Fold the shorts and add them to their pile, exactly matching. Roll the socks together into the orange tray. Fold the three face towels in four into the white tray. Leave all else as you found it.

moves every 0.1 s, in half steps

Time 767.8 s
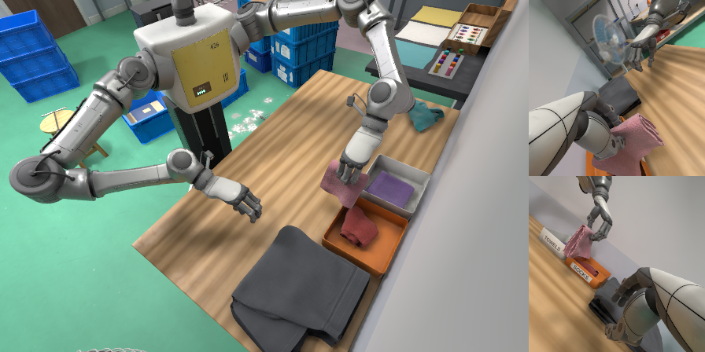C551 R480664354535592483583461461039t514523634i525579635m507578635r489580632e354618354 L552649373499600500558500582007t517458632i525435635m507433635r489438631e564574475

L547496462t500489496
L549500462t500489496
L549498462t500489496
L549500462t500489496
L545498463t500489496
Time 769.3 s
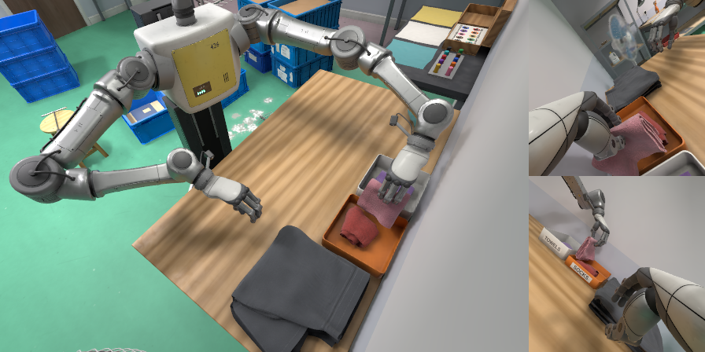C551 R480664355535592483583461461039t514523634i525579635m507578635r489580632e354618354 L579658363492599490557513581007t517457632i525435635m507433635r489438631e559600461

L521528534490500507500t500489496
L520524535492500506500t500489496
L520522535493500505500t500489496
L520520535493500505500t500489496
L520520535493500505500t500489496
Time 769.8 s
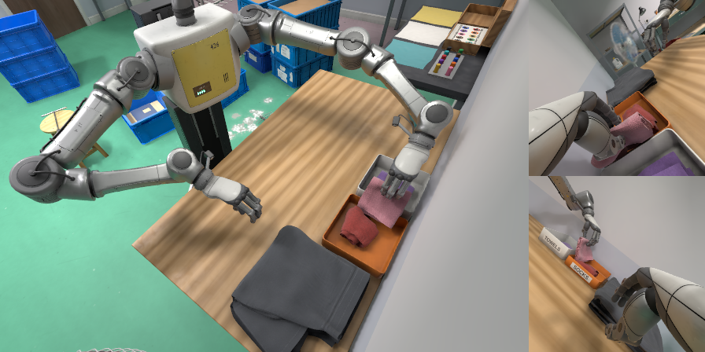C551 R480664354535592483583461461039t514523634i525579635m507578635r489580632e354618354 L584664370488598484556520580007t517457632i525434635m507433635r489438631e565605470

L520518535495500504500t500489496
L519516533495500504500t500490496
L518514531495500504500t500490496
L517514530495500504500t500490496
L517514530495500504500t500489496
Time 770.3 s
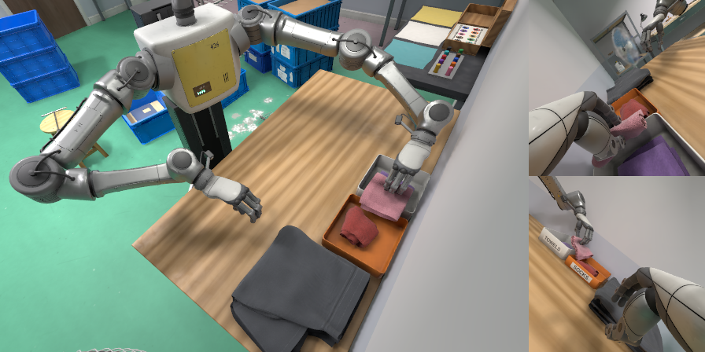C551 R480664354535592483583461461039t514523634i525579635m507578635r489580632e354618354 L589669378484596479555527579007t517457632i525435635m507433635r489438631e568610476

L515512530t500489496
L515514529t500489496
L514514527t500489496
L515514524t500489496
L515514524t500490496
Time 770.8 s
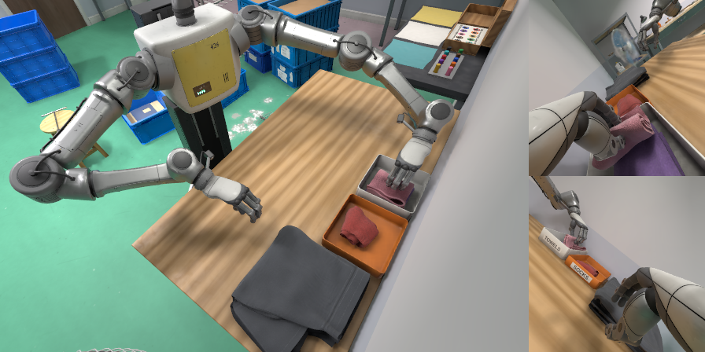C551 R480664354535592483583461461039t514523634i525579635m507578635r489580632e354618354 L594673384483596478555528579007t517457632i525434635m507433635r489438631e569613480

L512516523t500490496
L510514524t500490496
L510512522t500489496
L509512520t500489497m499505499
L507514517502500499500t500489497
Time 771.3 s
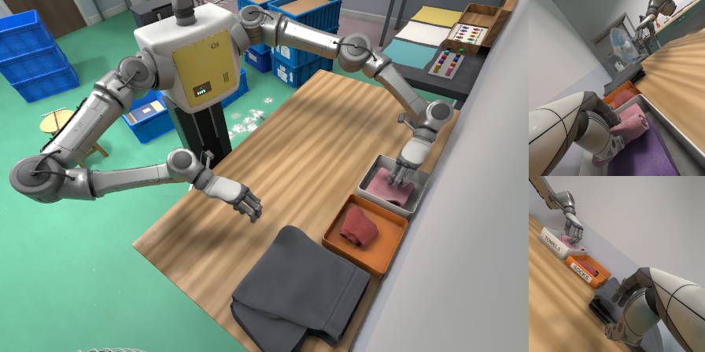C551 R480664355535592483583461461039t514523634i525579635m507578635r489580632e354618354 L597677389483596478555528579007t517457632i525434635m506433635r489438631e570616483

L506512515503500497500t500489496
L506510513503500497500t501489496m500505498r500501500
L506508515503500497500t501489496
L504508514504500498500t501489496
L504506514503500497500t501489496
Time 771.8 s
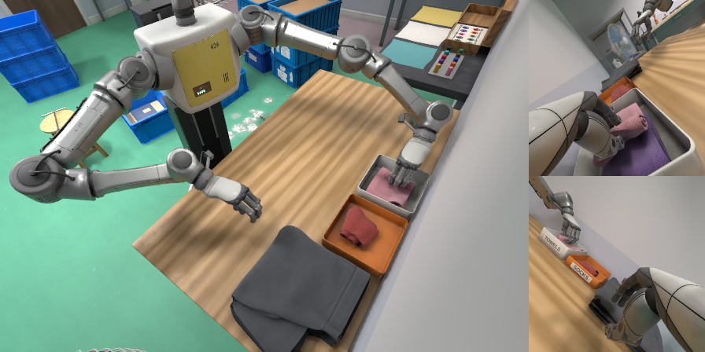C551 R480664355535592483583461461039t514523634i525579635m507578635r489580632e354618354 L599680392485597481556524579007t517457633i525434635m506434635r489438631e570617483

L503504512505500496500t501489496
L505502511t501489496i498509497
L501500508504500498500t501489496
Lt501489496
Lt501488496
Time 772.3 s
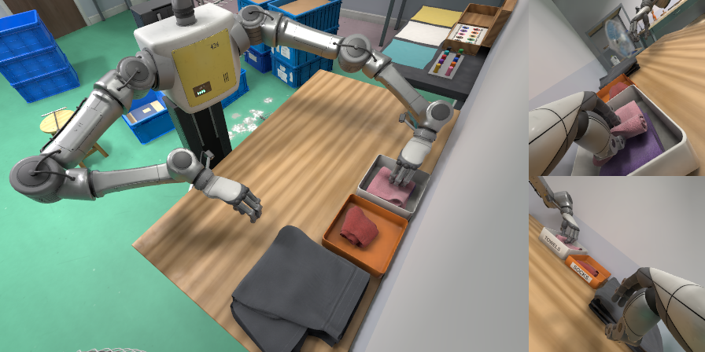C551 R480664355535592483583461461039t514523634i525579635m507578635r489580632e354618354 L601681394487598484556521580007t517457633i525434635m506434635r489438631e570616483

Lt501488496
Lt501488496
Lt501488496i499510497r500501500
Lt501488496m500505498
L495498504t501488496
Lt501488495r500501500
Lt501488496
Lt501488496
Lt501488496
Lt501488496
Lt500493498i499507498m500504499r500499500
Lt499502500i500502499m500501500r500496500
Lt499507501i500499500m500499500r500494500
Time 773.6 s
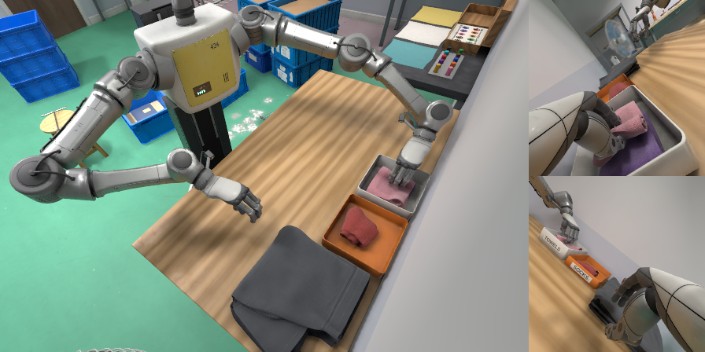C551 R480664355535592483583461461039t514523634i525579635m507578635r489580632e354618354 L600681394487598484556521580007t517458633i525434635m507434635r489438632e570616484

Lt499507501
Lt499506501i500499500
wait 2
Lt500499500
hold
Lt500500499i500498500m500498500r500498500
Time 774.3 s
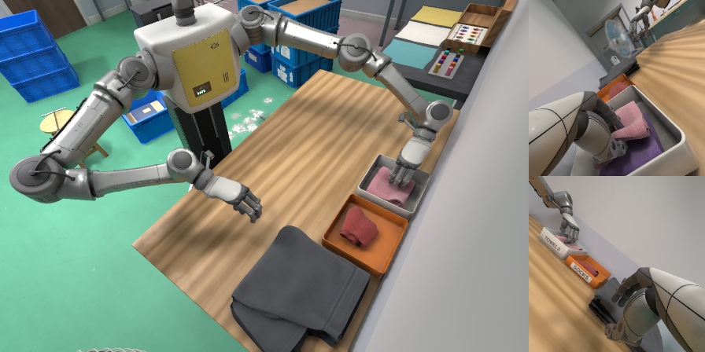C551 R480664355535592483583461461039t514523634i525579635m507578635r489580632e354618354 L600681394487598484556521580017t516467635i525433635m507433635r489433632e570616484

L496496500
L495496498t500501500
L495496498t500503500i500497500m500497500r500497500
L493496499
L493494499t499504500i500495500m500496500r500495500
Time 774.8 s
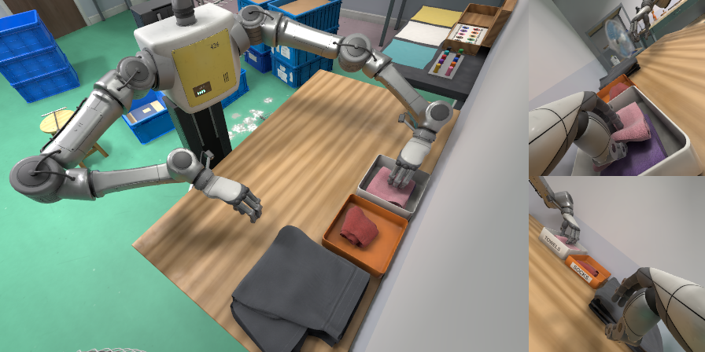C551 R480664354535592483583461461039t514523634i525579635m507578635r489580632e354618354 L600681393487598484556521580024t515469634i525430635m507429635r489429632e570616483

L495494498
L496492502
L497488503
L497484503
L497482503502500499500
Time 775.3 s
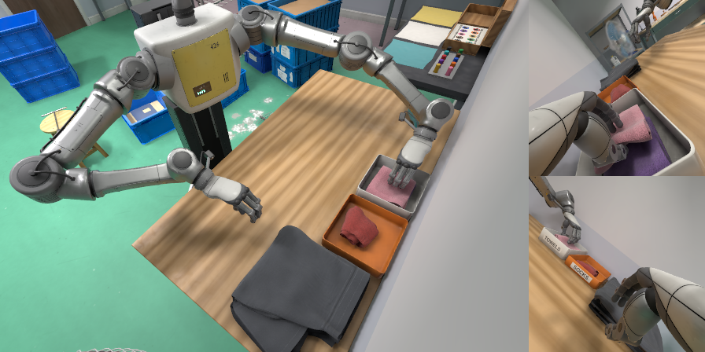C551 R480664355535592483583461461039t514523634i525579635m507578635r489580632e354618354 L599679392487598484556521580029t515472634i525426635m507426635r489425632e570614483

L497480503
L498476505501500497500
L498476505503500497500
L500474504
L497474503504500498500
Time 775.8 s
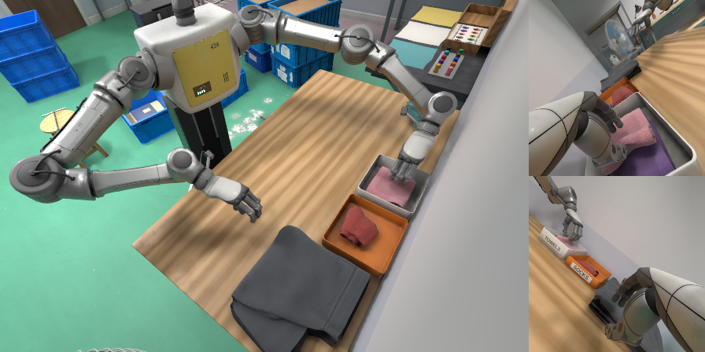C551 R480664355535592483583461461039t514523634i525579635m507578635r489580632e354618354 L600674393489598486557518580029t515472634i525426635m507426635r489425632e571610485

L495468504504498498500t500501500m500499500
L492466508505498496500
L491464510505498496500i500499500e503460507
L491462510505496496500
L490462511507494497500t500501500m500499500r500499499
